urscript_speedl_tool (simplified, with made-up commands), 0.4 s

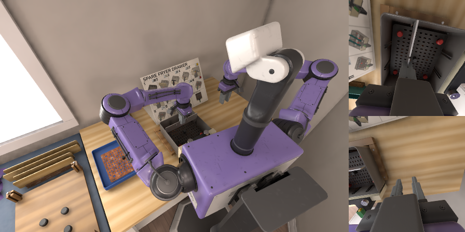R 277 624 720, 0 100 0, 84 0 54, 28. L 40 694 626, 0 100 0, 54 0 -84, 2. Base. Camera 796, 0 72 69, 100 1 0

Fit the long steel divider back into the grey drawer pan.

right: speedl(in_tool([0.000, 0.000, 0.000, 0.00, 0.00, 0.00]), a=5)
right: rq_move(179)
left: speedl(in_tool([-0.001, 0.001, 0.031, 0.00, 0.00, 0.00]), a=5)
left: rq_move(255)
set_base([0.000, 0.000, 0.000])
